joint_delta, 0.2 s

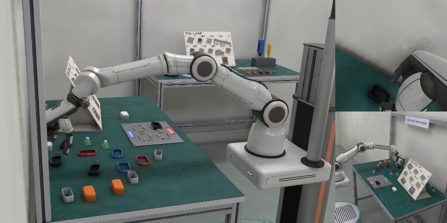R joints 5 53 50 -16 48 -8, 907 -66 847, -1 -1 -100, 99 -14 -1, 34, tips 21 28 176, 21 105 178, 9 62 105, -14 57 94, -31 55 84. Torso joints 389. Base. Camera 966 1349 1459, -31 -90 -31, -95 31 4

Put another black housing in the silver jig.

R496493519499487511499t500500500i500500500m500500499r500501500l500500500 B500500500
